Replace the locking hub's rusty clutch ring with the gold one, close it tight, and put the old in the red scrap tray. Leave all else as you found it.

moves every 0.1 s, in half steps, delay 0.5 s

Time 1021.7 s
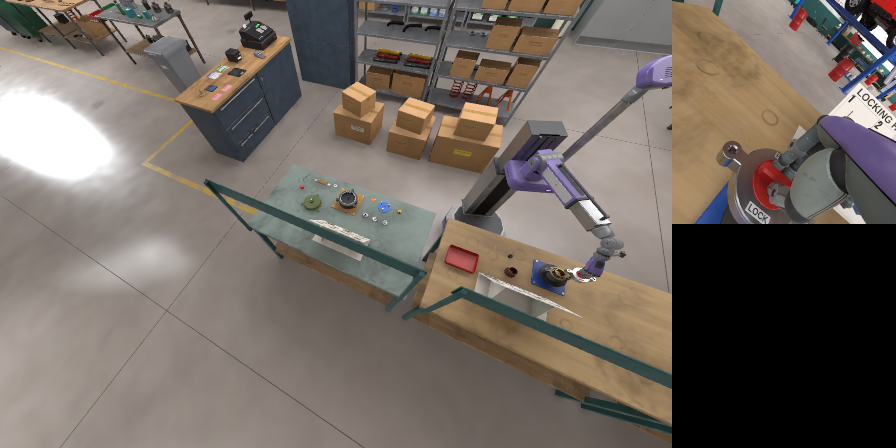C561 R834861348500600500463500407009t515535622i523559622m506558622r492528564l483531557e840812399

hold
hold
R499498502500502500500
R499500502498502499500
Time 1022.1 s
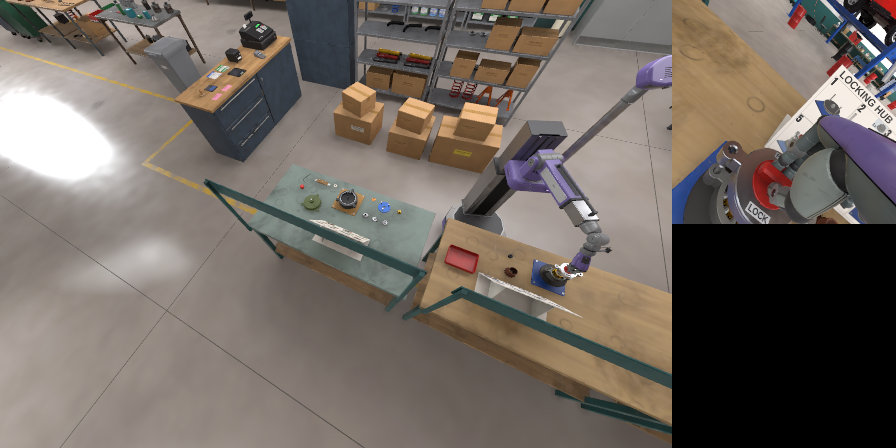C561 R822861354500600500463500407009t515535622i523559622m506558622r492528564l483531557e828812406

R501504503498502499500
R501506503
R499508502500502500500
R498510504
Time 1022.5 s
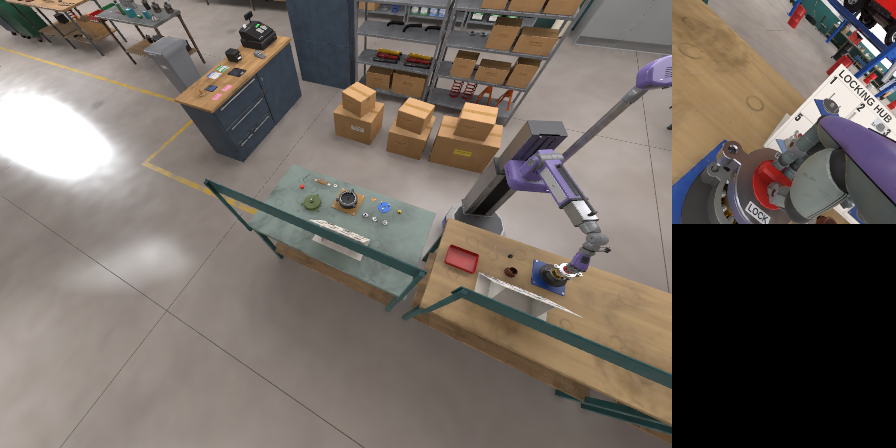C561 R821862354500600500463500407009t515535622i523559622m506558622r492528564l483531557e827812406

R498508504
R498504504
R499500502
hold
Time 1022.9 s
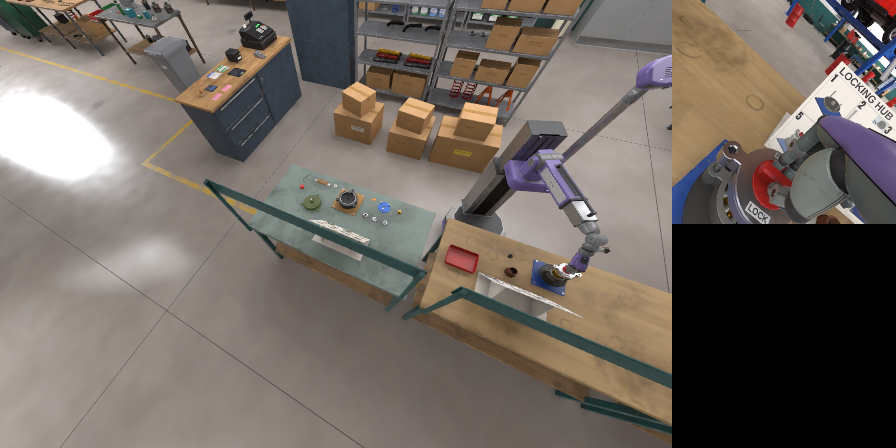C561 R822863354500600500462500408009t515535622i523559622m506558622r492528564l483531557e828814406

hold
hold
R498502504
R498510504
